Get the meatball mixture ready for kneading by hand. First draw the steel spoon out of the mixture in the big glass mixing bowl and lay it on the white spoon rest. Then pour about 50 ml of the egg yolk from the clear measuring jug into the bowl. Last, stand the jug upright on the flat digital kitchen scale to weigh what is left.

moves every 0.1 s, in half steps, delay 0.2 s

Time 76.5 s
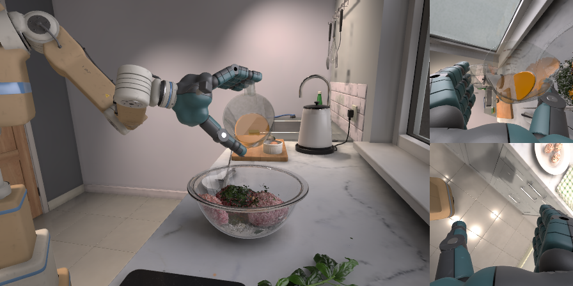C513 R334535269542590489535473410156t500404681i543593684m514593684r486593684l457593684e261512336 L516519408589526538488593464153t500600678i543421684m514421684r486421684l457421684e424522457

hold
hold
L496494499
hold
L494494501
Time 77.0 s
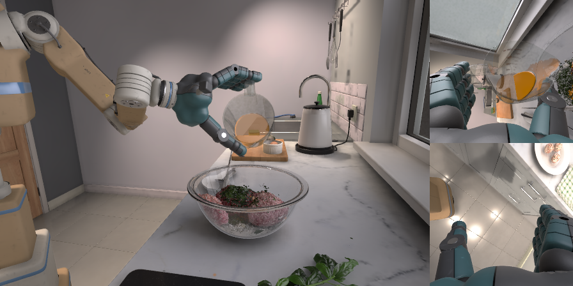C513 R334535269542590489535473410156t500404681i543593684m514593684r486593684l457593684e261512336 L516519408589526538488592464153t500600678i543421684m514421684r486421684l457421684e424522457

hold
hold
hold
hold
Lt500479508i500513502
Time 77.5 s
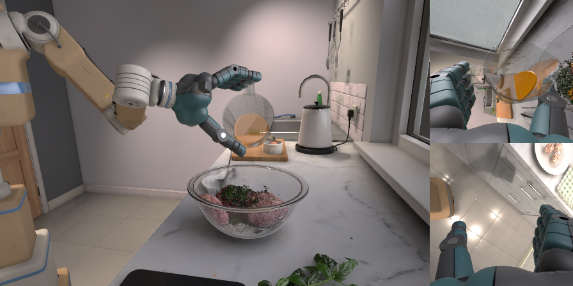C513 R334535269542590489535473410156t500404681i543593684m514593684r486593684l457593684e261512336 L516519408589526538488592464153t500600678i543421684m514421684r486421684l457421684e424523457

hold
L497494500501500498500
L495498496507500498500
L494500492513500497500
L495502488519500495500
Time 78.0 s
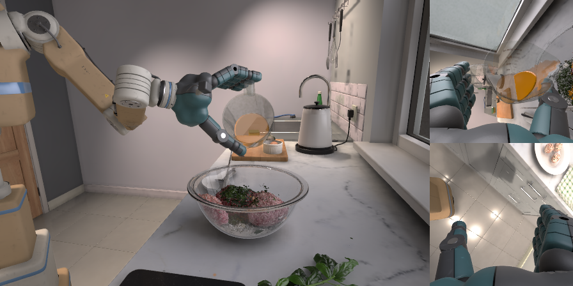C513 R334535269542590489535473410156t500404681i543593684m514593684r486593684l457593684e261512336 L516519408589525538488593465152t500600678i543421684m514421684r486422684l457422684e424523456

L494506485524500493500
L493508486525500495500
L493506486522500495500
L493502489517502496500
L495500493513500497500
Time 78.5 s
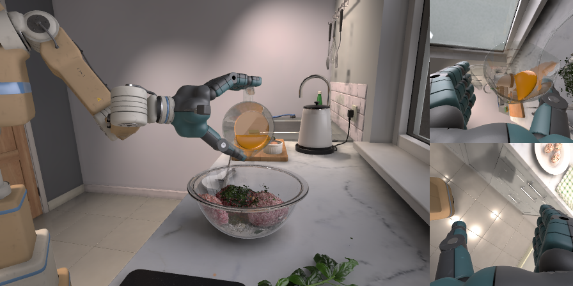C513 R334535269542590489535473410156t500404681i543593684m514593684r486593684l457593684e261512336 L515521403590514542492599485152t500600678i543422684m514422684r486422684l457422684e419526450

hold
hold
hold
hold
hold
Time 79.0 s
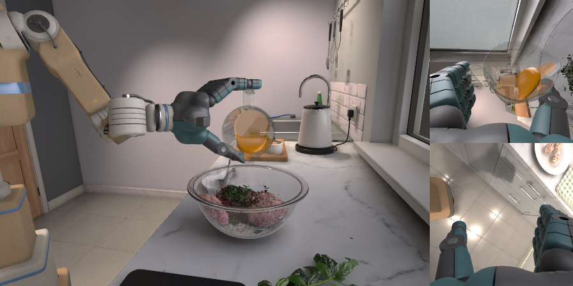C513 R334535269542590489535473410156t500404681i543593684m514593684r486593684l457593684e261512336 L515522402590509543494599492152t500600678i543422684m514422684r486422684l457422684e416527447

L496494502
hold
Lt500480508i500513502m500514502
hold
hold
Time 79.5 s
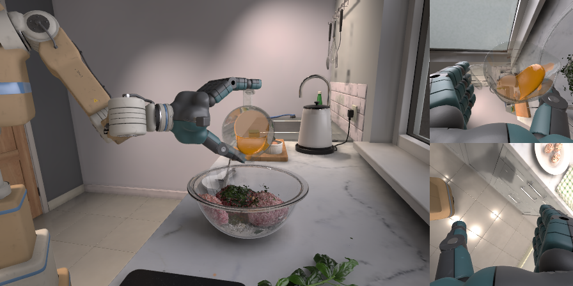C513 R334535269542590489535473410156t500404681i543593684m514593684r486593684l457593684e261512336 L515522402590509543494599492152t500600678i543422684m514422684r486422684l457422684e416527447

hold
hold
hold
hold
hold
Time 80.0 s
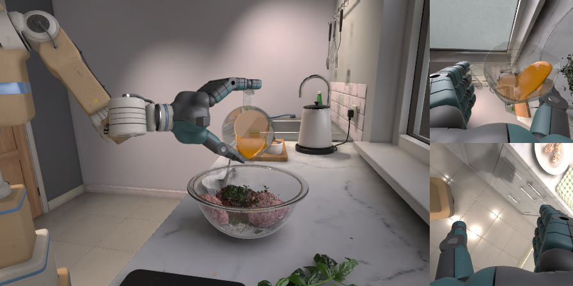C513 R334535269542590489535473410156t500404681i543593684m514593684r486593684l457593684e261512336 L515522402590509543494599492152t500601678i543422684m514422684r486422684l457422684e416527447

hold
hold
hold
hold
hold
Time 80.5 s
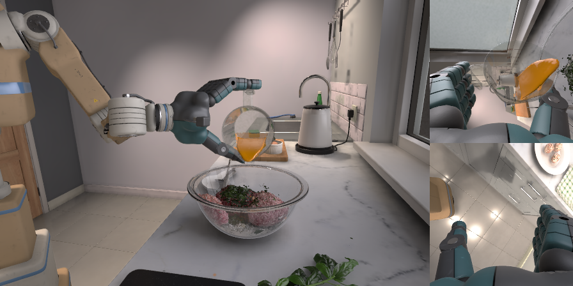C513 R334535269542590489535473410156t500404681i543593684m514593684r486593684l457593684e261512336 L515522402590509543494599492152t500601678i543422684m514422684r486422684l457422684e416527447

hold
hold
L498492506496500499500t500481508
L498490512489500501500
L499488517479500503500
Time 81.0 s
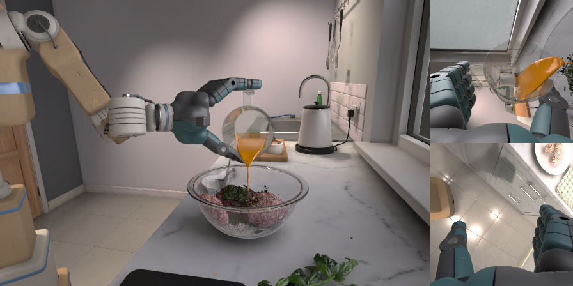C513 R334535269542590489535473410156t500404681i543593684m514593684r486593684l457593684e261512336 L515522402590509543494599492152t500601678i543422684m514422684r486422684l457422684e416527447

L499484520471500504500
L499484523468500505500
L501486521468500507500
L499490517471502507500
L500492513473500504500
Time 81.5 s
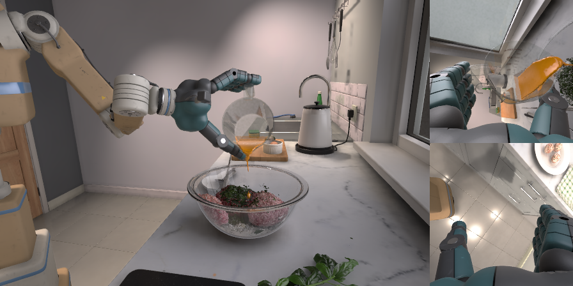C513 R334535269542590489535473410156t500404681i543593684m514593684r486593684l457593684e261512336 L515520407589524539489594468152t500601678i543422684m514422684r486422684l457422684e421524454

L498496512476500504500
L498498509476500504500
L498498509476500504500
L498500509478502505500
L498500509478502505500
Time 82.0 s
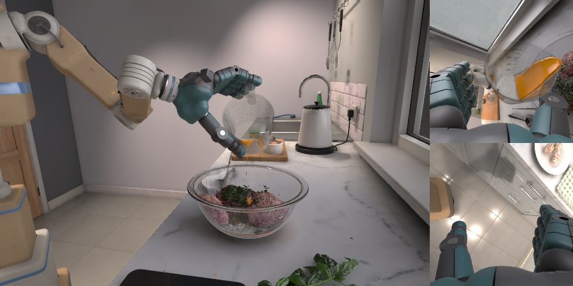C513 R334535269542590489535473410156t500404681i543593684m514593684r486593684l457593684e261512336 L516521410588538530484582445152t500601678i543422684m514422684r486422684l457422684e428519463

L498498509476500504500
L498498509476500504500
L499500507478502505500
L500500510478502505500
L500500510476500504500
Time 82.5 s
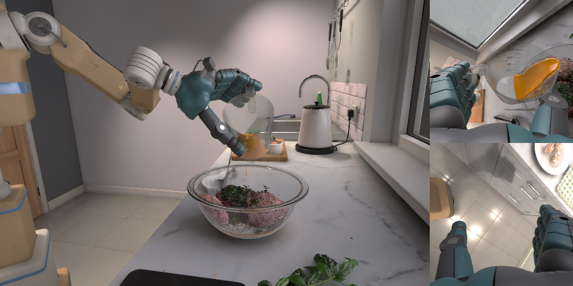C513 R334535269542590489535473410156t500404681i543593684m514593684r486593684l457593684e261512336 L517522411586547520480566428152t500601678i543422684m514422684r486422684l457422684e432514473

L498498509478500505500
L496498507482502503500
L498498506487502503500
L499498504492500501500
L497494503
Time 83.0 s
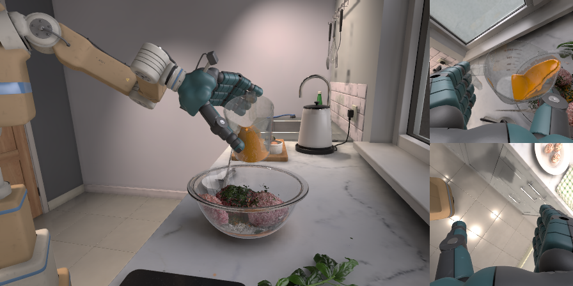C513 R334535269542590489535473410156t500404681i543593684m514593684r486593684l457593684e260512336 L517524413584554508477549416152t500601678i543422684m514422684r486422684l457422684e436505485

hold
L496494502500500500500
L496494502
hold
L492494494497500500500
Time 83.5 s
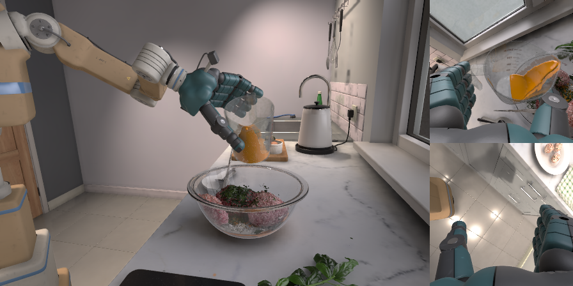C513 R334535269542590489535473410156t500404681i543593684m514593684r486593684l457593684e261512336 L518524413583555507476547415152t500601678i543422684m514422684r486422684l457422684e437504487

L487496481493502502500
L477498458487504503500
L468500435481504505500
L461500419475504505500
L457502413474506507500
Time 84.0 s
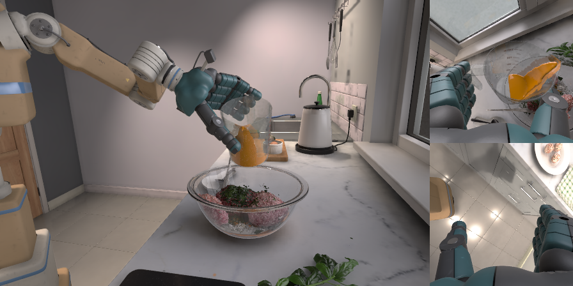C513 R334535269542590489535473410156t500404681i543593684m514593684r486593684l457593684e261512336 L514525406582557502474541412152t500601678i543422684m514422684r486422684l457422684e436506484

L457502410474508507500
L457502410472508506500
L457508410475506505500
L459514412478504505500
L460524413483504504500
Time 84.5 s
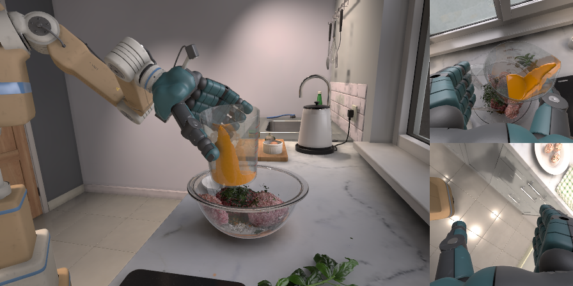C513 R334535269542590489535473410156t500404681i543593684m514593684r486593684l457593684e261512336 L503527381578560483467516407152t500601678i543422684m514422684r486422684l457422684e431516469

L463536415487504503500
L465542417492502501500
L465546420494500501500
L465546420494502501500
L465560422
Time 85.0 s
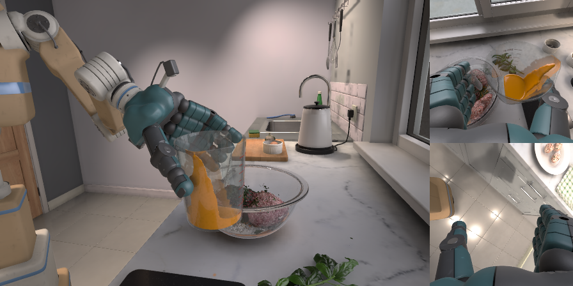C513 R334535269542590489535473410156t500404681i543593684m514593684r486593684l457593684e261512336 L494536356576560474465504407152t500601678i543422684m514422684r486422684l457422684e418526448

L470546421494500501500
L469546425t500472510i500510501m500510501
L474544440494502501500
L481536461
L490532484
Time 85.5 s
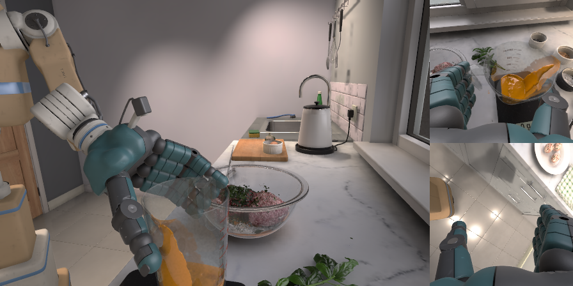C513 R333535268542590489535473410156t500404681i543593684m514593684r486593684l457593684e261512336 L484551333575560472464502407152t500600678i543422684m514422684r486422684l457422684e404528429

L498526499
L500518503499500502500t500475510i500513502m500513502
L501510506
L500502503
hold
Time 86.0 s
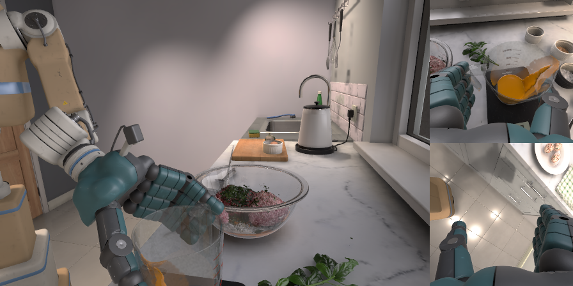C513 R333535269542590489535473410156t500404681i543593684m514593684r486593684l457593684e260512336 L482559329574560471464500407152t500599679i543421684m514420684r486421684l457421684e400528425

hold
L499496504
hold
hold
L501498506
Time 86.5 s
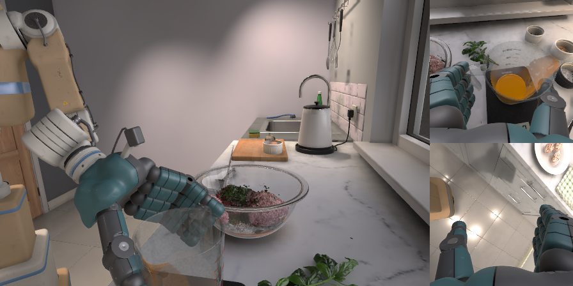C513 R333535269542590489535473410156t500404681i543593684m514593684r486593684l457593684e260512336 L482559329574560471464500407152t500599679i543421684m514420684r486421684l457421684e400528425

hold
Lt500476509m500512502
hold
hold
hold
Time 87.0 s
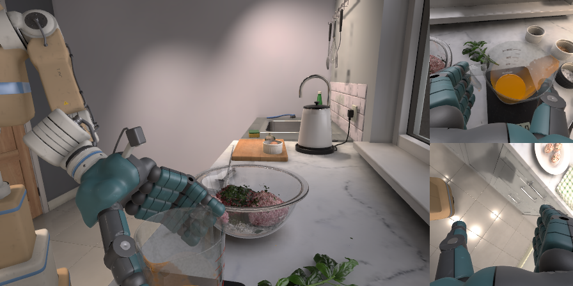C513 R333535269542590489535473410156t500404681i543593684m514593684r486593684l457593684e260512336 L483560329574560471464500407152t500599679i543421684m514420684r486421684l457421684e401528426

Lt500485506i500509501m500508501r500508501l500508501
Lt500497501i500502500m500502500r500502500l500502500
Lt500501500i500499500m500499500r500499500l500499500
Lt500501499i500499500m500499500r500499500l500499500
Lt500501499i500498500m500498500r500498500l500498500
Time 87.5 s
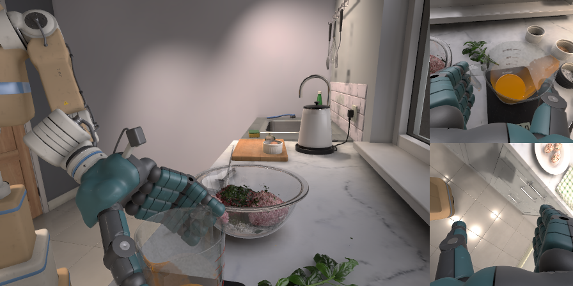C513 R333535269542590489535473410156t500404681i543593684m514593684r486593684l457593684e261512336 L483560329574560471464500407154t500600678i543420683m514420683r486420683l457420683e401528426

Lt500501499i500498501m500498501r500498501l500498501
Lt500507496i500491501m500491501r500491501l500491501
Lt500513491i500482496m500480495r500482496l500482496
Lt500511492m500483495
Lt500506496
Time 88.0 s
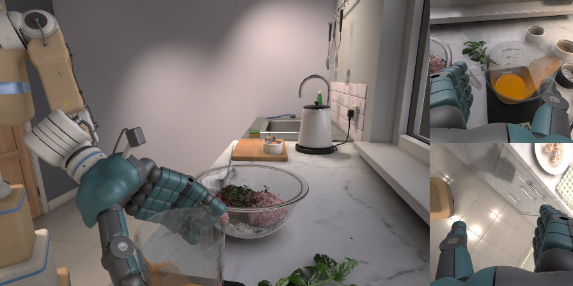C513 R333535269543590489535473410156t500404681i543593684m514593684r486593684l457593684e261512336 L483560329574560471464500407156t500604676i543413684m514413684r486413684l457413684e401528426

Lt500500499
Lt500497502m500498499
Lt500495504
Lt500495504
Lt500495504
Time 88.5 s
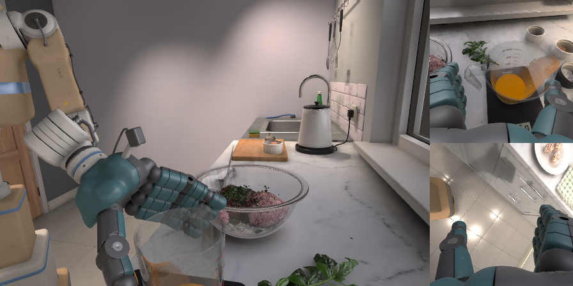C513 R333535269542590489535473410156t500404681i543593684m514593684r486593684l457593684e261512336 L483560329574560471464500407156t500610671i543400679m514400679r486400679l457400679e401528426

hold
hold
hold
hold
hold
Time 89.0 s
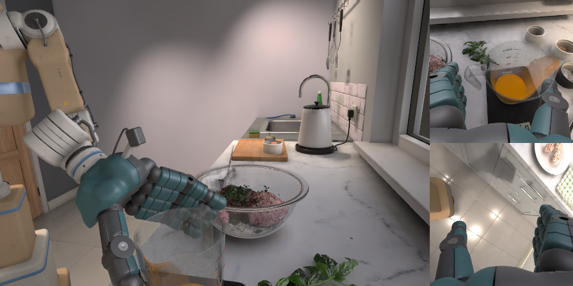C513 R333535269542590489535473410156t500404681i543593684m514593684r486593684l457593684e261512336 L483560329574560471464500407156t500605675i543400679m514400679r486400679l457400679e401528426

L493494505t500501499i500498499m500498499r500498499l500498499
L485488509t500506495i500492495m500492495r500492495l500492495
L474482512t500509493i500490493m500490493r500490493l500490493
L466476516
L458466517
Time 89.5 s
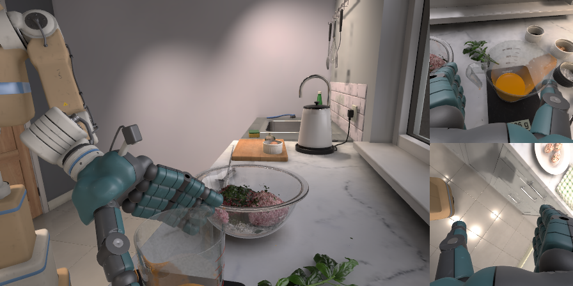C513 R333535269542590489535473410156t500404681i543593684m514593684r486593684l457593684e261512336 L481558330574560471464500407156t500606674i543396677m514396677r486396677l457396677e400529426

L452458517
L448442519
L444430521500500500500
L444426521
L447428521
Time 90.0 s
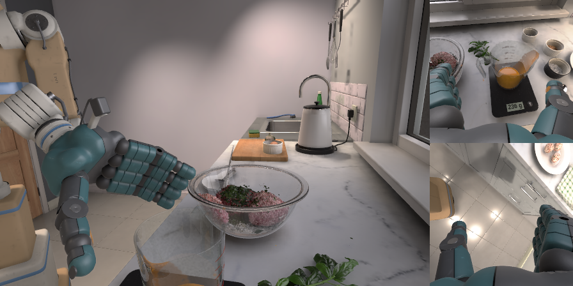C513 R333535269542590490535473410156t500404681i543593684m514593684r486593684l457593684e261512336 L468547335574560471464500407156t500613669i543389672m514389672r486389672l457389672e392533429

L460446517
L477464509
L491482505
hold
hold
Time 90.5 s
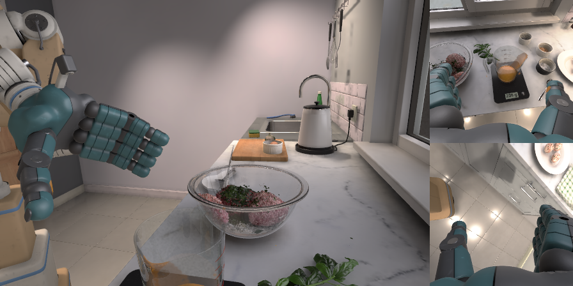C513 R333535268543590489535473410156t500404681i543593684m514593684r486593684l457593684e261512336 L458532339575560471464500407156t500614669i543389672m514389672r486389672l457389672e384534427

hold
hold
hold
hold
hold
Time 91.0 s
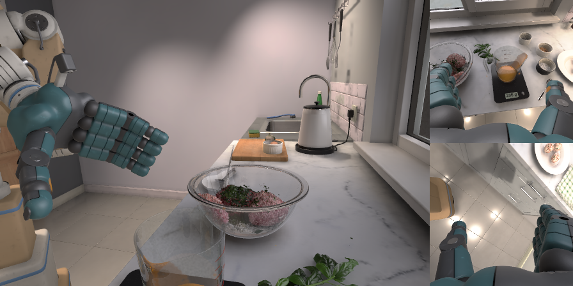C513 R333535269543590489535473410156t500404681i543593684m514593684r486593684l457593684e261512336 L458532339574560471464500407156t500614669i543389672m514389672r486389672l457389672e383534426

hold
hold
hold
hold
hold
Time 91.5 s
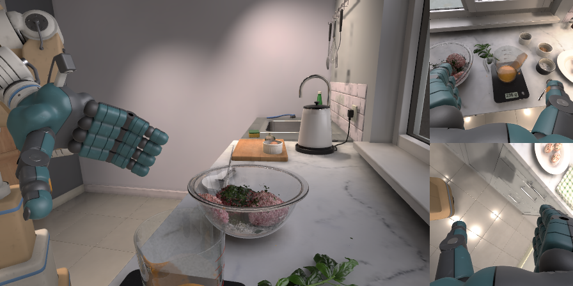C513 R333535268543590489535473410156t500404681i543593684m514593684r486593684l457593684e261512336 L458532339574560471464500407156t500614669i543389672m514389672r486389672l457389672e383534426

hold
hold
hold
hold
hold
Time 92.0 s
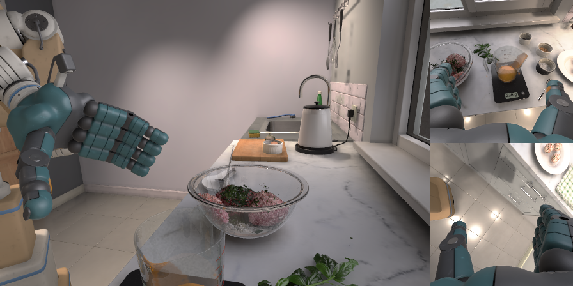C513 R333535268543590489535473410156t500404681i543593684m514593684r486593684l457593684e261512336 L458532339574560471464500407156t500614669i543389672m514389672r486389672l457389672e383534426

done
